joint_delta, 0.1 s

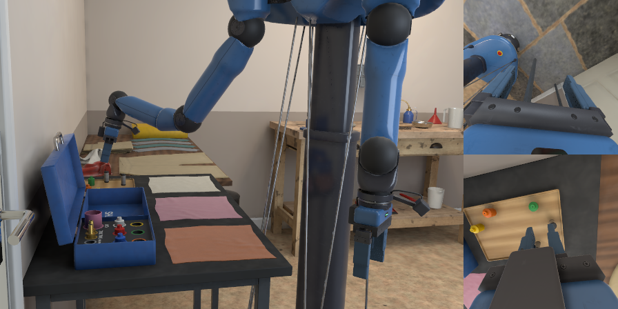R joints 87 31 74 10 -94 -43, 149 -784 106, 19 -16 -97, -68 -74 -1, 28. L joints 17 3 108 0 -111 -106, 430 320 72, 0 0 -100, 100 0 0, 94. Torso joints 731. Base. Camera 1352 588 455, -82 -54 -18, -56 83 3

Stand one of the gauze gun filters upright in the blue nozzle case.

R517528422500550475500 L500500499500500500500 B500500500
